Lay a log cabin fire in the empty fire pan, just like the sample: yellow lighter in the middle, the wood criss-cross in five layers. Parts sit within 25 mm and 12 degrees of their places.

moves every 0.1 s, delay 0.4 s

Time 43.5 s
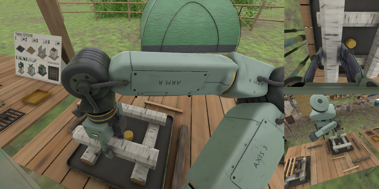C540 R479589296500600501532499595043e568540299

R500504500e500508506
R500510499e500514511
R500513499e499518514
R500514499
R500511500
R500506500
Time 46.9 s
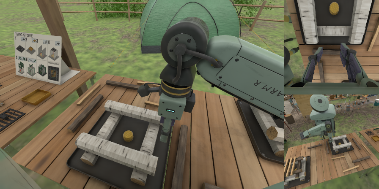C540 R524579303500600500531500595052e593549249

R543511472e476497431
R540512468e474502438
R538512465e470504441
R535512463e465502445
R532513461e462502450
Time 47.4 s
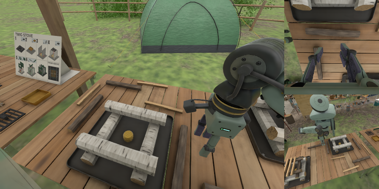C540 R550585293499600500531500595052e587551212

R526513465e466504460
R521513470e470504469
R514511478e477501479
R507508488e485497489
R503505496e493497495
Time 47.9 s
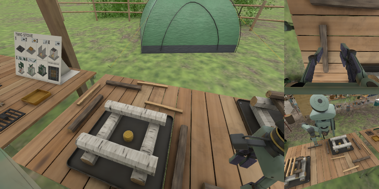C540 R569592273500600500532500595052e568554183

Re498498499
hold
hold
R504507500500499500500
R507515500500498500500
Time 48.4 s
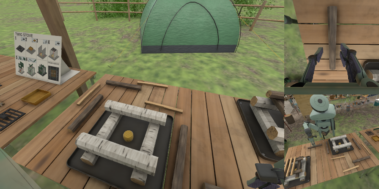C540 R575597265500600500531500595052e561554177

R505524500
R502528500500500500468
R500524500
R500514500
R500506500
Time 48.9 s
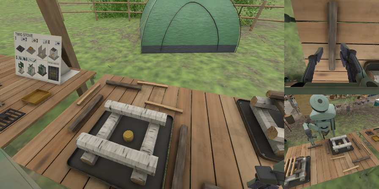C540 R576601265500600500530500595052e562557177

R500502500
hold
hold
hold
R499494503500498500500
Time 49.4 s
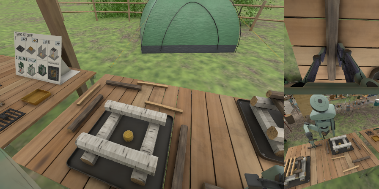C540 R577610265500600500530500595028e563561176

R497487507500496500490
R492480516500491500500
R488477524500486500500e517482522
R484477529500483500500
R482479531500483500500
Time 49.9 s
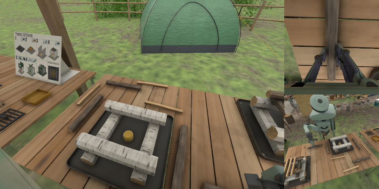C540 R576608265500600500528500596027e564559177

R479480531500482500500
R477481531500482501500
R476481530501482501500
R474482529501482500500e514485536
R472482527501482500500e517492541
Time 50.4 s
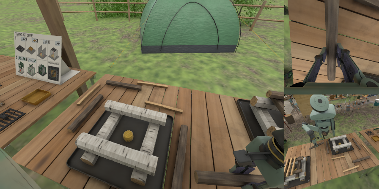C540 R568596280501600499500501600027e575550193

R470483525500482500500e520499546
R469484522500482501500
R467484521500482501500
R465484519500482500500
R464485517500482500500
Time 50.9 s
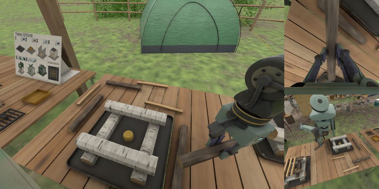C540 R554586296501600500466500594027e586545216

R463486514500482501500e497485536
R461487512500482501500e499493542
R460489509501482501500e499500549
R460492507501482500500
R458495505500482500500e493498548
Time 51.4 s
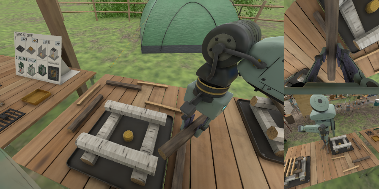C540 R535578306501600499436501577027e587537238

R459500503500482501500e491504551
R466508501500484501500e493506540
R474514500500486501500e494504527
R485514500500490501500
R495511500500495500500
